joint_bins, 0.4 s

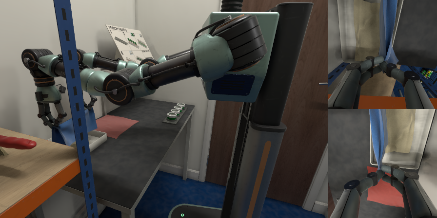R joints 63 -17 40 -2 -110 20, 636 -57 924, -13 6 -99, 99 -10 -13, 0, tips 0 -6 142, 12 6 144, -12 6 144. L joints 61 -11 45 -6 -111 2, 656 135 925, -7 1 -100, -99 10 7, 0, tips 0 3 141, 12 -5 144, -12 -7 143. Torso joints 673. Base. Camera 181 679 1216, 12 -93 -34, -99 -14 3

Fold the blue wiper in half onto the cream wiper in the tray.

133 123 110 138 134 154 0 128 128 128 128 128 128 128 128 128 128 137 123 129 132 103 0 128 128 128 128 128 128 128 128 128 128 128 128 128
